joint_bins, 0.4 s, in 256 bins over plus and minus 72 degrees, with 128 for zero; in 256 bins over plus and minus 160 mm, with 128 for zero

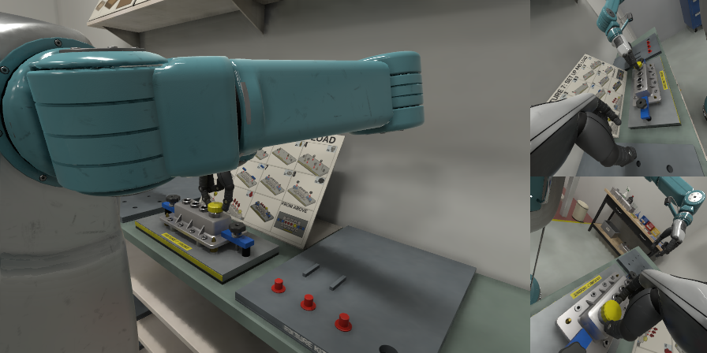R joints 105 32 -105 104 108 -44 -24, 443 -27 110, 0 -1 -100, 4 100 -1, 19, tips 13 22 124, 16 68 125, 6 44 64. L joints 121 65 -113 99 123 -57 -42, 492 272 174, 0 -1 -100, -40 92 0, 30, tips 15 -16 124, 15 -78 125, 7 -44 74. Torso joints 294. Base. Camera -76 -455 355, 84 49 -25, 51 -86 4

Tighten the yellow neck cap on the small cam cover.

137 128 120 150 64 126 237 10 129 128 128 128 128 128 128 129 127 129 128 128 128 128 128 128 78 128 128 128 128 128 128 128 128 128 126 128 128 128
